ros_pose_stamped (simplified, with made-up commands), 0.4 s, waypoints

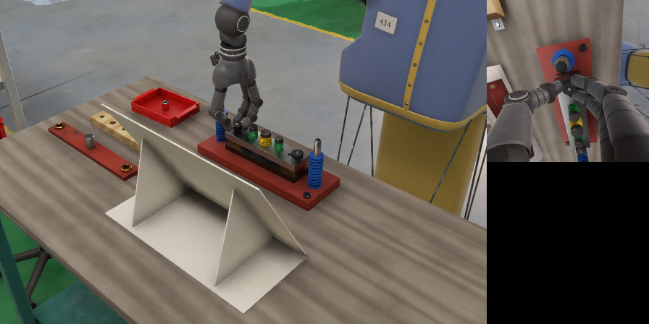R 555 -206 949, -1 0 -100, -98 20 1, 14, tips 0 -19 175, 15 14 177, -15 20 178. Camera 1372 627 1651, -58 -57 -58, -70 72 -1
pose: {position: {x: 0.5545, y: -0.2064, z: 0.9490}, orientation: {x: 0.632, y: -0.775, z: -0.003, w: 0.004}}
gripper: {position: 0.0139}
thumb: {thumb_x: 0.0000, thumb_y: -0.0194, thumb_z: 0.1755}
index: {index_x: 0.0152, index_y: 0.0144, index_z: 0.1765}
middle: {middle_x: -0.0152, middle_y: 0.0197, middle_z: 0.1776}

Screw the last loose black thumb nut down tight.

pose: {position: {x: 0.5548, y: -0.2035, z: 0.9496}, orientation: {x: 0.589, y: -0.808, z: -0.002, w: 0.003}}
gripper: {position: 0.0110}
thumb: {thumb_x: 0.0000, thumb_y: -0.0199, thumb_z: 0.1750}
index: {index_x: 0.0152, index_y: 0.0143, index_z: 0.1765}
middle: {middle_x: -0.0152, middle_y: 0.0198, middle_z: 0.1777}
